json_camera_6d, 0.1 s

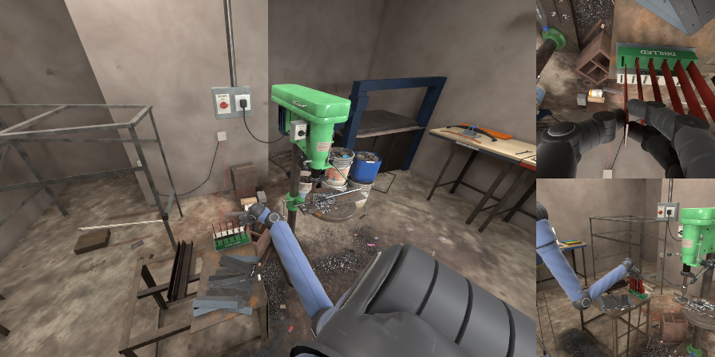R -120 244 1177, -26 35 90, -93 16 -33, 0, tips 0 -9 176, 15 10 177, -15 10 178. Base. Head -45 32. Camera 1084, 0 -85 -53
{"arm": {"position": [-0.120, 0.244, 1.177], "rotation": [0.257, 0.923, -0.285, -0.930, 0.156, -0.334], "gripper": 0.000, "thumb": [0.000, -0.009, 0.176], "index": [0.015, 0.010, 0.177], "middle": [-0.015, 0.010, 0.178]}, "base": [0.000, 0.000, 0.000], "head": [-0.786, 0.558]}

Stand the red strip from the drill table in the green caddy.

{"arm": {"position": [-0.119, 0.246, 1.184], "rotation": [0.237, 0.929, -0.285, -0.936, 0.139, -0.324], "gripper": 0.000, "thumb": [0.000, 0.018, 0.161], "index": [0.015, -0.012, 0.166], "middle": [-0.015, -0.014, 0.166]}, "base": [0.000, 0.000, 0.000], "head": [-0.784, 0.557]}
